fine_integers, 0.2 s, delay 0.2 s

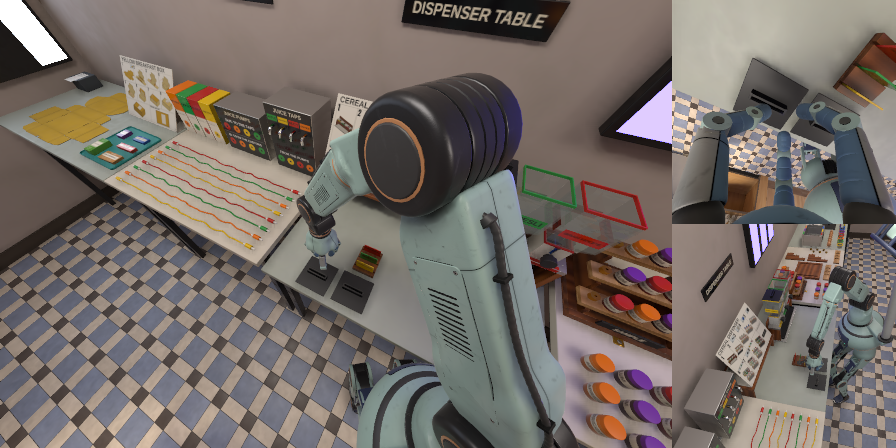R 384 219 71, -2 -2 -100, -53 -84 2, 34, tips 0 -25 146, 22 12 147, -22 13 147. Base. Camera 45 205 720, 58 -4 -81, -7 -100 0
38414,21897,7143,29963,-8686,-151,3415,0,-2519,14624,2169,1214,14702,-2185,1252,14692,0,0,0

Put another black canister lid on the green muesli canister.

38153,26638,2822,30078,-8720,-45,3406,0,-2477,14608,2197,1224,14691,-2166,1269,14625,-11,17,-2
